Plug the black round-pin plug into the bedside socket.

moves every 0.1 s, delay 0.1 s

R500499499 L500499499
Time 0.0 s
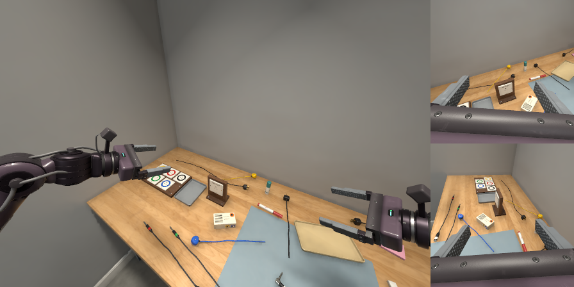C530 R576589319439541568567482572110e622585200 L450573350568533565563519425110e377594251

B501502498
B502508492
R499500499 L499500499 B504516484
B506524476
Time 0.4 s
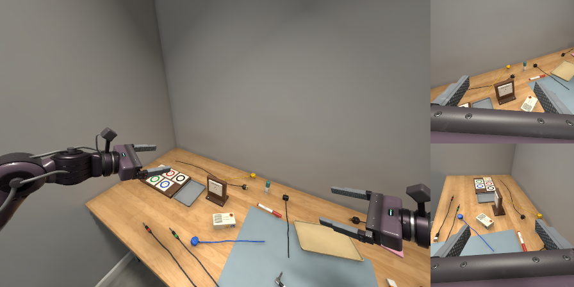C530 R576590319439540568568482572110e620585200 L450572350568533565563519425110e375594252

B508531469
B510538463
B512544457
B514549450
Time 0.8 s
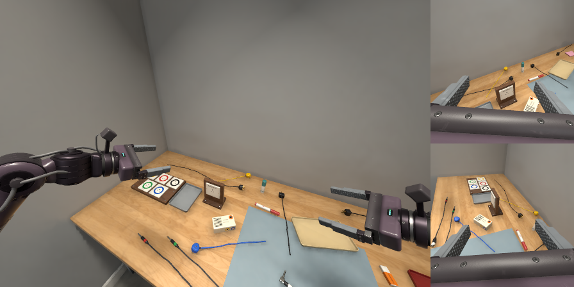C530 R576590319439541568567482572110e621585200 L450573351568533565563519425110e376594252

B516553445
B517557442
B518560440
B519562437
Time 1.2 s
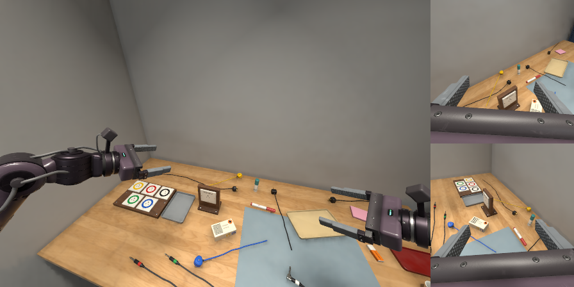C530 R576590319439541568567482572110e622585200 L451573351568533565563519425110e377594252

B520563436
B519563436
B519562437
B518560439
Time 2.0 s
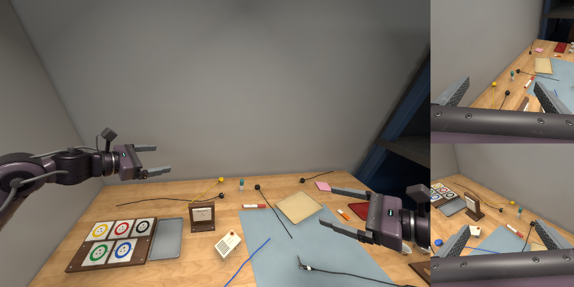C530 R576589319439541568567482572110e623585200 L451573350568533565563519425110e378594251

B511538462
B508531468
B506524476
B504516484
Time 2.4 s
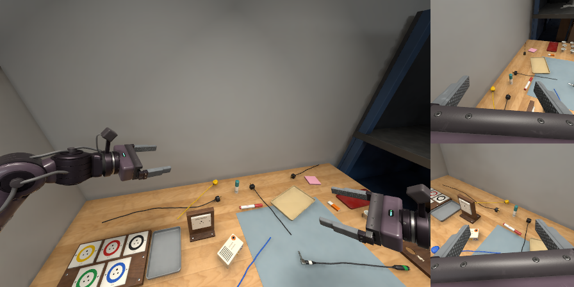C530 R576589319439541568567482572110e623585199 L451573350568533565563519425110e378594251

B502509491
hold
hold
hold
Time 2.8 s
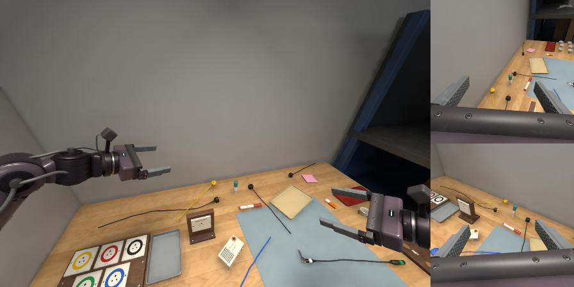C530 R576590319439541568568482572110e622585200 L451573350568533565563519425110e377594251

hold
hold
hold
hold
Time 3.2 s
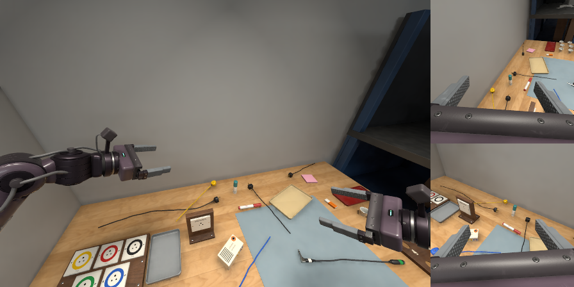C530 R576590319439541568567482572110e622585200 L451573350568533565563519425110e377594251

hold
hold
L503507505499500501460
L506515512498501501500
L510522518497502502500
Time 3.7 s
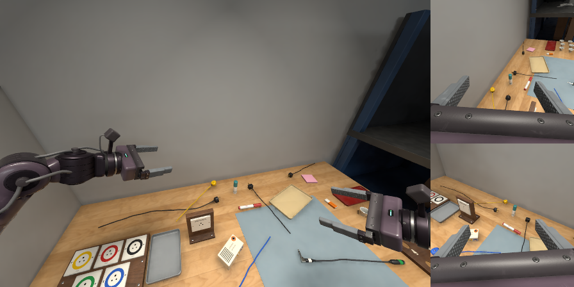C530 R576589319439541568567482572110e622585200 L452576353568535564562518424110e376592253

L513528522497502502500
L514534525496501502500e499485519
L514538526496501503500e507496526
L515540527496502503500e515510530
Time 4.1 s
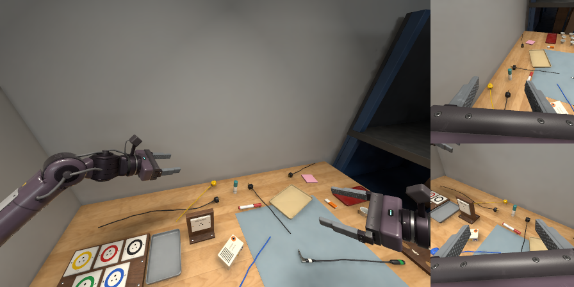C530 R576589319439541568568482572110e622585200 L458591364568541560560516421070e376586261

L517541525495502503500e521518532
L518542523495502504500e524520531
L518543521495503504500
L517544519495503504500
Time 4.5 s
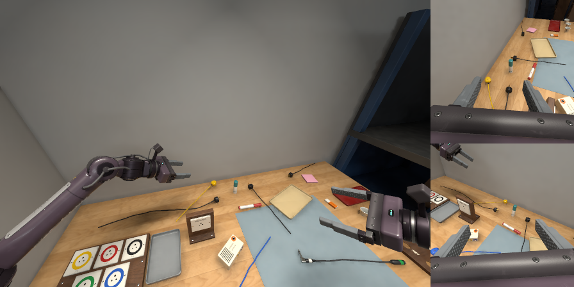C530 R576589319439541568568482572110e622585199 L465609376568549554556512418070e385594273

L517544518495502504500
L517545516494502504500
L516546514494502504500
L516547511494502504500
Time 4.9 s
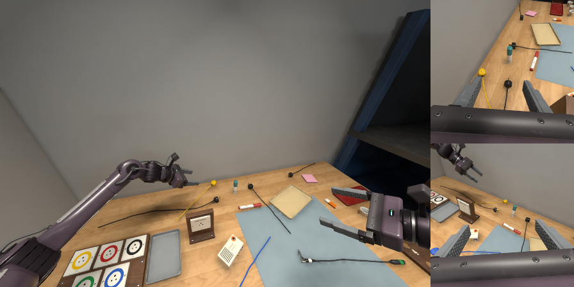C530 R576589319439541568568482572110e621585199 L473630383567558546552508415070e396598283

L515547508494503504500
L515547506495503504500
L514546503495502504500
L511540500495502504500
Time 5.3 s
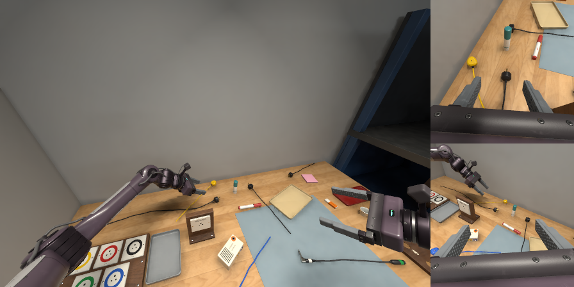C530 R576589319439541568568482572110e621585199 L480651387566565538548503412070e407601291

L509531499496501503500
L506523499497501502500
L504515498
L501507498499500501500
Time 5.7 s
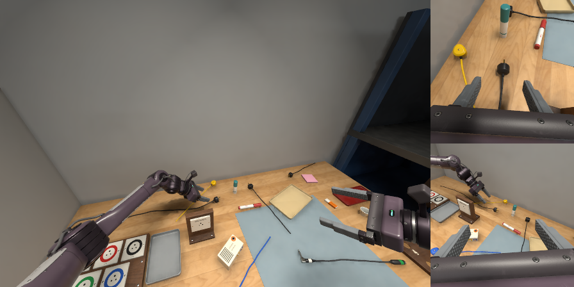C530 R576589318439541568568482572110e621585199 L483662387564569533546500411070e413602294

hold
L499499499
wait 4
L499498498
hold
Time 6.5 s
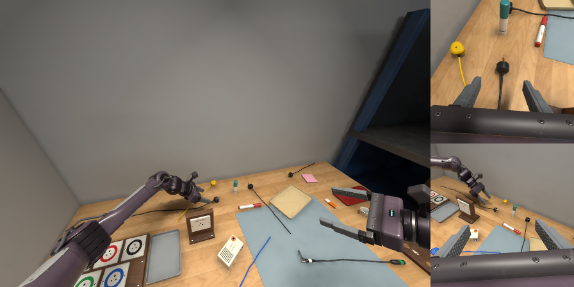C530 R576589319439541568567482572110e621585199 L483663386564570533546500411070e413602294

hold
hold
L504505501500500500496
L510512504500500500493
L515517507
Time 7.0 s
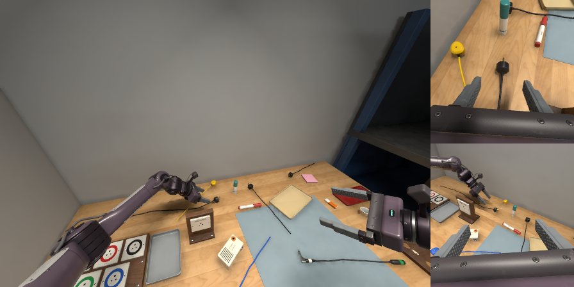C530 R576589319439541568567482572110e621585199 L484664387564570533546500411070e414602295

L517520508
L518521507500500500496
L517520507500500500493
L514517505e533489513
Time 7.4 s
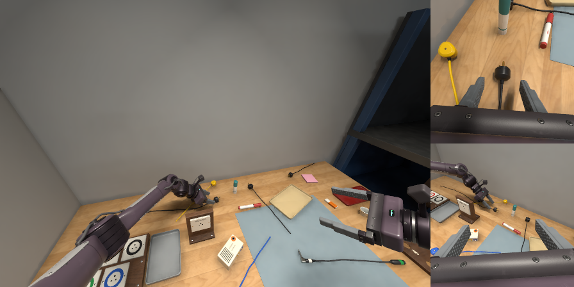C530 R576589319439541568568482572110e621585199 L491673390564570532546500411059e426601299

L510513504501499500496e528489510
L506508503e526492507
L504505501e522493505
L501501500500500500500e514495504
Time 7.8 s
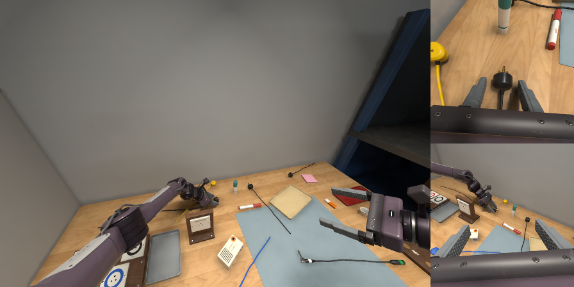C530 R576590318439541568567482572110e621585199 L496680393564570533546500411052e439598304

L499499498e507497502
Le504499501
L499498497500500500460
L499499497500500500460
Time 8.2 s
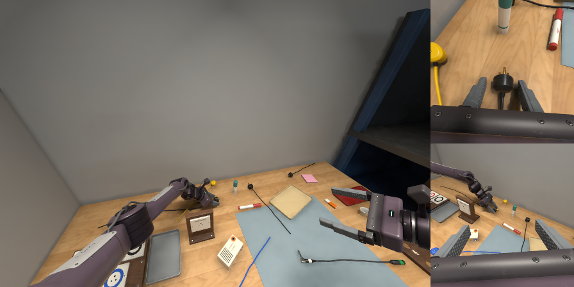C530 R576590318439541568567482572110e621585199 L497680394564570533546500411052e440597304

L499498497500500500460
L499498497500500500460
L499498498500500500466
hold
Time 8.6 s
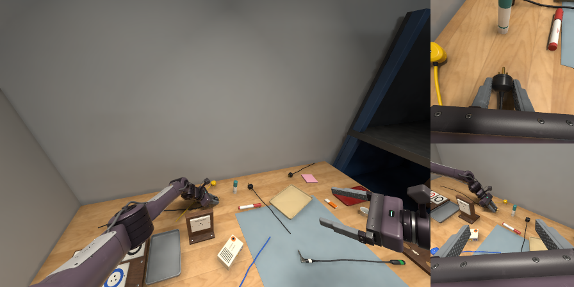C530 R576590318439541568567482572110e621585199 L497680394564570533546500411033e441597304

L499497497
L499489497
L498480497
L498469497
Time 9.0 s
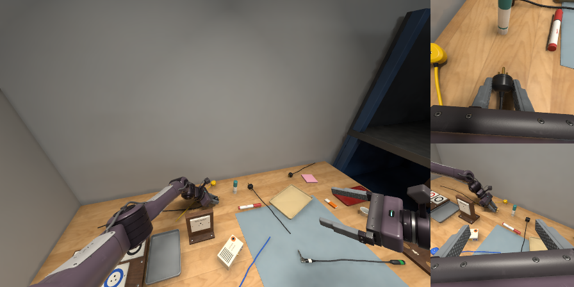C530 R576590318439541568567482572110e621585199 L497677394564570533546500411033e435598303

L498464497
L499466498
L500473498
L500485499
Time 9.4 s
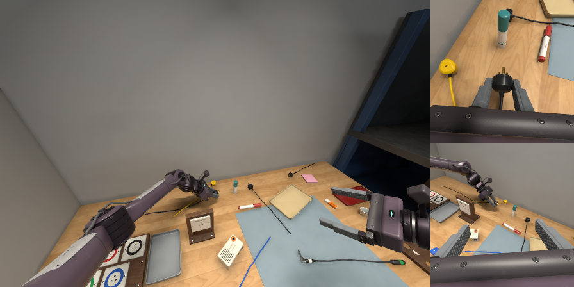C530 R576589318439541568567482572110e621585199 L497664393564570533546500411033e425596303

hold
L499499499
hold
L500498498
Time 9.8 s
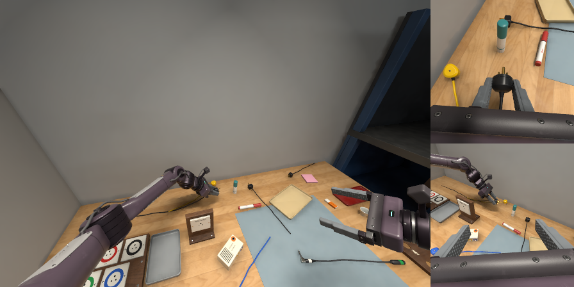C530 R576590318439541568567482572110e621585199 L497661393564570533546500411033e425596303

L506492497501498499500
L513486496500495500500
L520479493500493500500
L526474491500491500500
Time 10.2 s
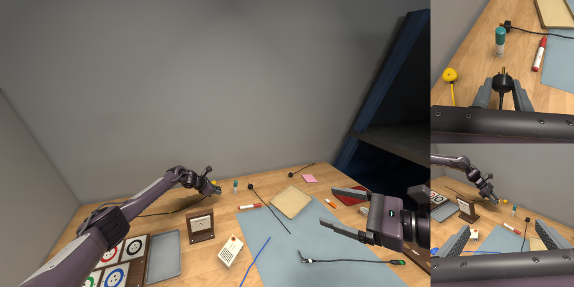C530 R576590318439541568567482572110e621585199 L503656392562570537551500414033e423597301

L531472487500489500500
L534470483500487499500
L532471477501486499500
L529475472501485500500
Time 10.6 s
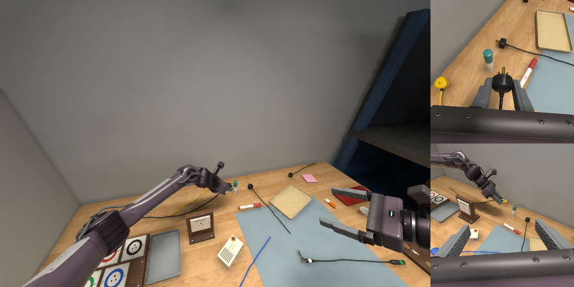C530 R576590318439541568567482572110e621585199 L517644385554569548567500426033e424600300

L525481465500484500500e511514494
L521487459500483500500e512517491
L513495455500483500500
L506501453500484500500
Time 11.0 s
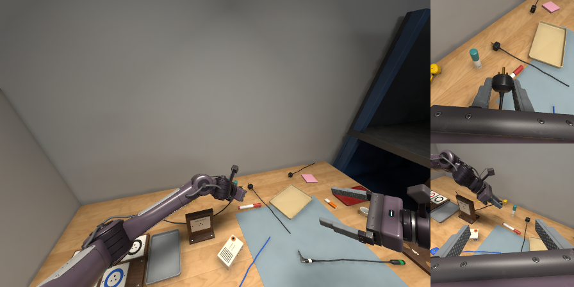C530 R576590319439541568567482572110e621585199 L527638368540569560583500445033e427607296

L499508452500485500500
L493512452500485500500
L486515455500484500500
L479515459500483500500
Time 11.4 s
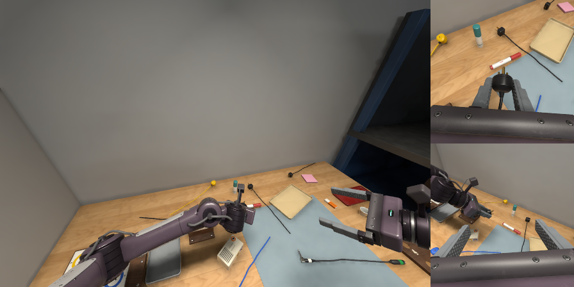C530 R576590319439541568567482572110e621585199 L526642350527569567593499463033e426611292

L472516464500483501500
L467516470500483501500
L462516478500482500500
L458516483500482500500
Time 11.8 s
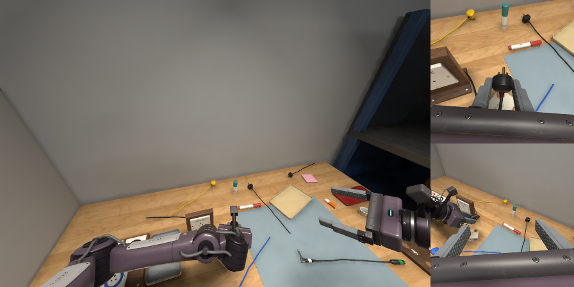C530 R576590319439541568567482572110e621585200 L511650334506569572600499492033e418611289

L454516487500482501500
L453515490500483501500
L458513494500486500500
L465510497500488500500
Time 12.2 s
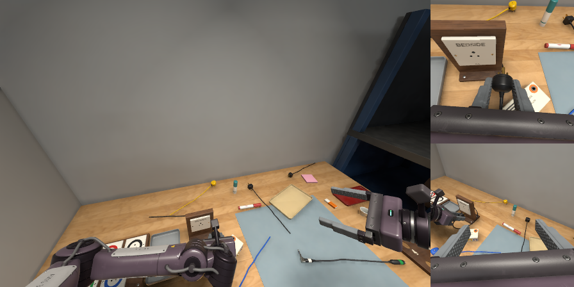C530 R576590319439541568567482572110e621585200 L492656330488569571599499517033e410609286

L474507498500491500500
L483505499500494500500
L491502499
L496500499
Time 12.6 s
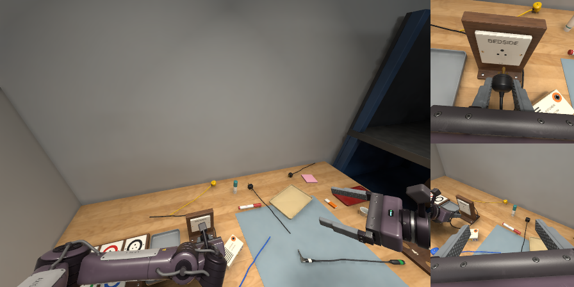C530 R576590319439541568567482572110e621585200 L484659329481569570596500526033e406608284

hold
hold
L497499506
L495498511499500500500
L495498511
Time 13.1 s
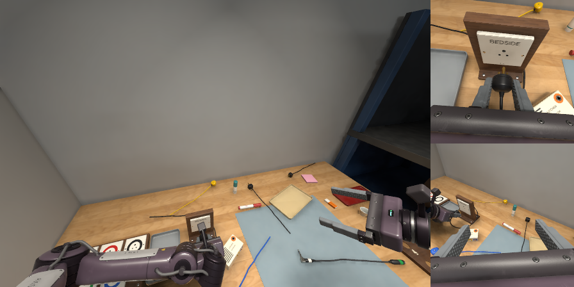C530 R576590319439541568568482572110e621585200 L484659331481569570596500526033e405608283

L495499509499500500500
L496499508
L497499507
L498499506
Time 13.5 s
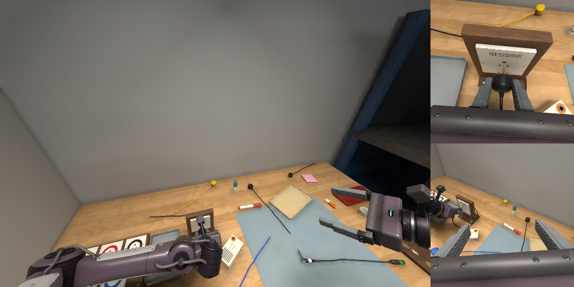C530 R576590319439541568567482572110e621585200 L482658335481570569596500526033e405609282

L498499505
L498499504
L497499506
L497500508
